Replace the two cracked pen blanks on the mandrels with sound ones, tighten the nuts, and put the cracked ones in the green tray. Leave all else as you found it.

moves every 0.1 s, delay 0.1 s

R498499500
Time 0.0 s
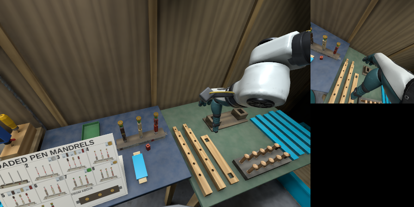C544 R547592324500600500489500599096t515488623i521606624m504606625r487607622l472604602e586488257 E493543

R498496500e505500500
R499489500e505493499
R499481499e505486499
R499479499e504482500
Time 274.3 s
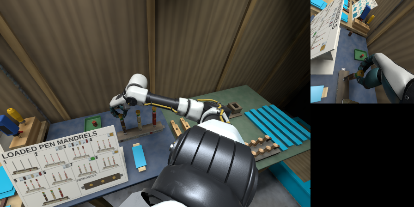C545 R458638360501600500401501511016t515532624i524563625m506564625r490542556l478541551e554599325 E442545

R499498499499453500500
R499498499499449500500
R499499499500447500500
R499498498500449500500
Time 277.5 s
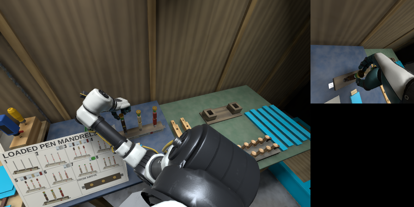C545 R458638360499600500547500589028t515525625i524568626m506568625r490540566l479539559e498630291 E442545

hold
Rt500506500i500494500m500495500
hold
Rt500506500i500493500m500495500
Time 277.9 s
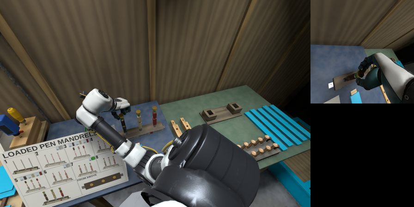C545 R458638360500600500546500589022t515528625i524565626m506566625r490540566l479539559e497630291 E442545

Rt500501500i500493500m500499500
Rt501505499i499496499m500497499
Rt501511497i498495498m500495498r500500497l500500498
R500499498500498500500l501500497
R501499499500481500500t501512497i499493498m500494498r500500497
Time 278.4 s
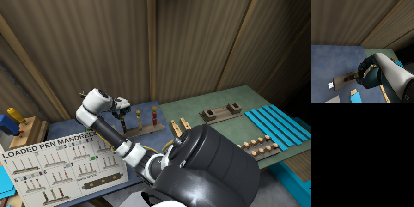C545 R458638360500600500546500589017t515530625i524562626m506564626r490540565l479539559e497630291 E442545

R501499499500461500500m500493498r500500497l501501498
R501498499501447500500t501512497r500500497l500500498
R501498499501444500500t500515496i499493498r500500497l500500498
R501498499501445500500t500516495m499493497r500500497l500500498
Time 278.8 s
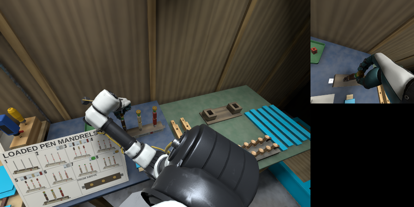C545 R458638360500600500495500600016t516530625i524561626m507563626r490540561l479540555e516632294 E442545

R500499499500447500500i498492497l500501498
R500499499500450500500r500501498l500501498
R500498499499451500500l500501498
R500498499499452500500r499501499
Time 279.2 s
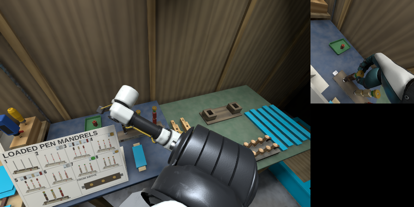C545 R458638360501600501437500578016t516531625i524561626m506562625r491540558l479541553e538623307 E442545

R500498499499453501500
R500499499499454501500t499515495r499501499l500501499
R500498499500454501500
R499498500500455500500
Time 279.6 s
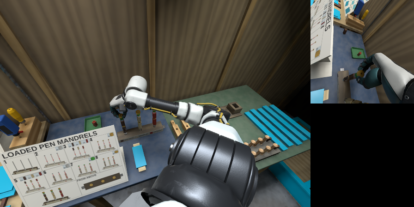C545 R458638359501600500403501524016t516532624i524562626m506563625r490541557l478541551e554601323 E442545

R499499500500454500500m500492497r500502499
R499498500499452500500
R499498500499449500500
R499498500500446500500
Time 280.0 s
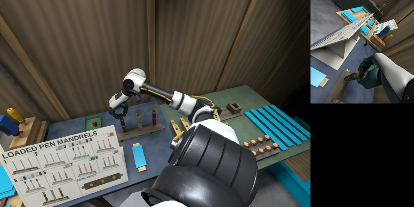C545 R458638360500600500411501454016t515531624i524561626m506563625r490543556l478542551e538604328 E442545

R499498499500452500500
R499498498499470500500
R499498498
hold
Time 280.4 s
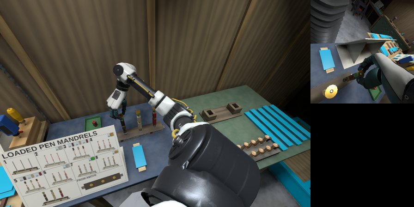C545 R458638360499600500445500416016t516531624i524561626m506562625r490543556l478542551e523607328 E442545

hold
R499498499501507499500t499510498i499496499m500496499
R499498499501515499500t500502500i500499500m500499500
R500498499500530500500t500498500i500502500m500502500
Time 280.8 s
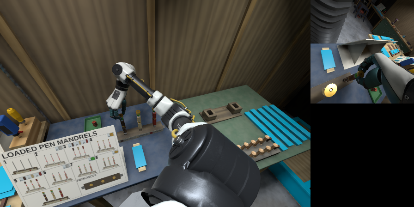C545 R458638360500600500445500417016t515530625i524561626m506562625r490543556l478542551e523607328 E442545

R500499499500544500500t500497500i500504500m500504500
R501499499500551500500t501496500i500507500m500506500r500499501l500499501
R500498499500550500500t500496500i500507500m500504500r500499502
R499498499500549501500t500498500i500504500r500498506l501498505
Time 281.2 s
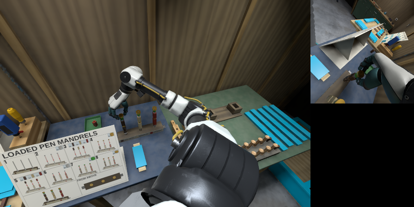C545 R458638360501600500411501455024t515527625i524565626m506567626r490543556l478542551e541603328 E442545

R499498498500547501500i500501500r500499504l501499503
R499499498501546501500i500499500r500499507l501499505
R498499499501547500500r500499505l500499504
R498499499500548500500r500499503l500499504
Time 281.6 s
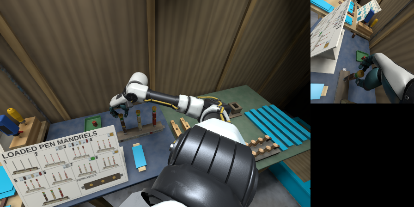C545 R458638360500600500402500517029t515524625i524569626m506569625r490541562l479540556e554599325 E442545

R498499500500549500500r500500502
R499499500501550500500r500500501
R499499499501551499500
R499499499500551499500
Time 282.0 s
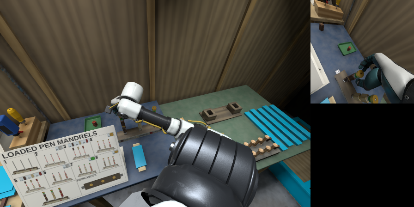C545 R458638360499600500433499574029t515525625i524568626m506569625r490540566l478539559e541621309 E442545

R499500498500552498500
R499500498500553498500t500501500
R499499498499554498500
R499499499500552499500
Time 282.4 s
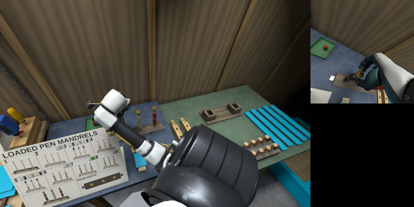C545 R458638360499600500497500600029t515525625i524568626m506569625r490540566l478539559e512632293 E442545

R499499498500535499500
R500499498500516499500
R501498498
hold
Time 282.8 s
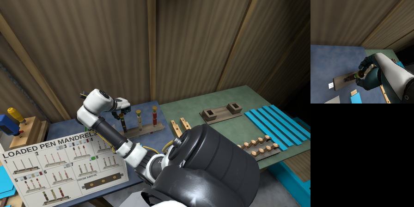C545 R459638360500600500546500589028t515525625i524568626m506569625r490540566l478539559e498630291 E442545

R500498498500500499500
hold
hold
Rt500507500i500494500m500495500
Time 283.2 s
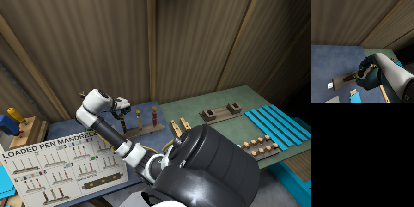C545 R458638360500600500546500589028t515525625i524568626m506569625r490540566l478539559e497630291 E442545

hold
Rt500506500i500493500m500495500
Rt500501499i500493500m500495500
Ri499498499m500494500
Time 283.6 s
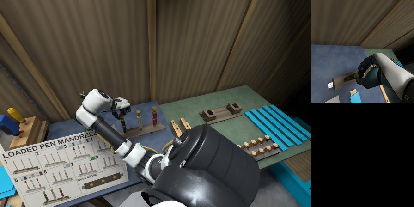C545 R458638360500600500546500589019t515529625i524563626m506564626r490540566l478539559e497630291 E442545

Rt500509498i499496499m500498499
Rt501516496i499494497m500497497r500500497l501501498
Rt501518495i499493498m500496497
R500498499500491500500r500500497l501501497
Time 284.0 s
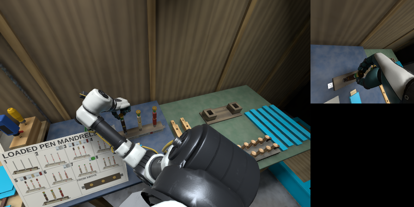C545 R458638360500600500546500589017t516530625i524562626m506563625r490540564l479539558e497630290 E442545

R500498499500472500500i498492498m500494498r500500497
R501498499500454500500r500500497l500500498
R501498499500447501500r500500497l500500498
R501498499500446501500t501517495i499491497m500493497r500500497l500500498
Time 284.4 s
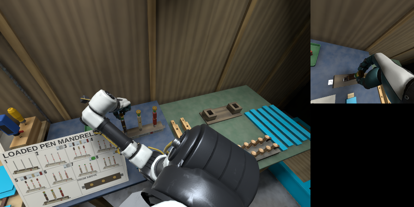C545 R458638360501600500506500600017t515531625i524562626m506563625r490540561l479540555e512632293 E442545

R500498500500447500500l500501498
R500498499500447500500r500501497l500501498
R499498499500449500500
R499498499500450501500l500501498
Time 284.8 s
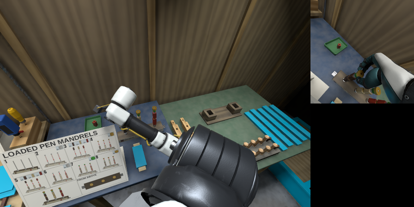C545 R458638360501600501438500579016t516530625i525561626m506562625r490541558l478541553e540621309 E442545

R499498499499451501500
R500498499499452500500r500501499
R499498499499452500500
R499498499499453501500
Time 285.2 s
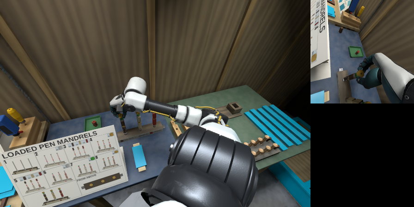C545 R458638360501600501405501531016t515531625i525562626m506563625r490541556l478542551e553603322 E442545

R499498499499454501500
R499497500500453500500
R499496499500450500500t503516495r499501500
R499496499500448500500
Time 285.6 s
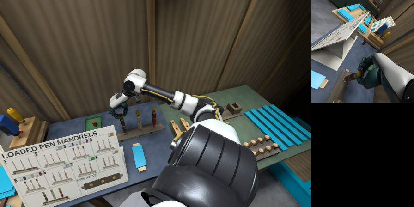C545 R458638360501600500405501469016t514531625i525561626m506563625r490542556l478542551e546601328 E442545

R499496499499454500500
R499497498499472500500
hold
hold
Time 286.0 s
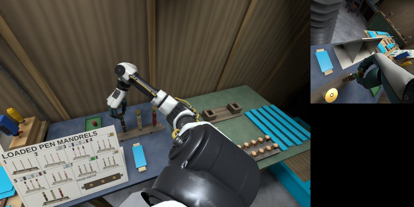C545 R458637360500600499438499421016t516530625i525561626m506563625r490543556l478542551e527606328 E442545

hold
R500489499501502499500
R501482500501504499500
R508484506501510500500
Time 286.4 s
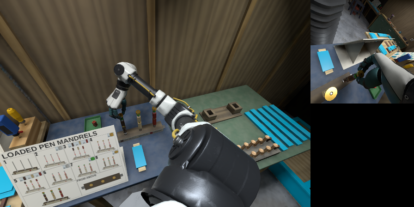C545 R458636359500600499439499420016t515530625i525561626m506562625r490543556l478542551e525606328 E442545

R516496513500516500500
R524510521500520500500
R527521524500521500500
R529529526500520500500
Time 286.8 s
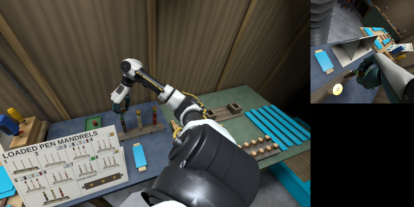C545 R463634365500600500426500433016t515531625i525561626m506563625r490543556l478542551e537600331 E442545

R530532526500520500500
R530533527501520500500
R530534527501520500500
R530534528501520500500
